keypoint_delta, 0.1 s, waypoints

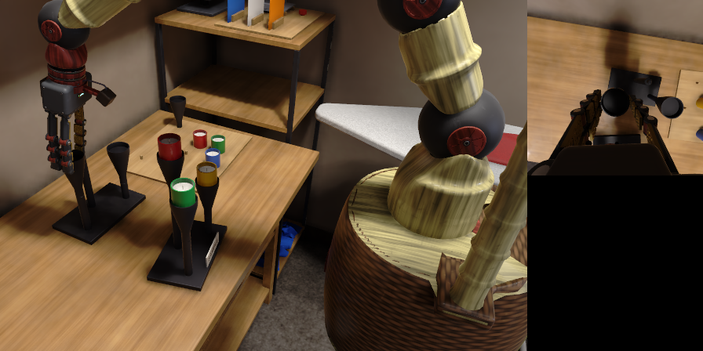R -376 508 769, -17 98 3, 21 0 98, 51. Base. Camera 728, 3 57 82, 100 -5 0

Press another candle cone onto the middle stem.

R499497499494501479507501524 B501500500
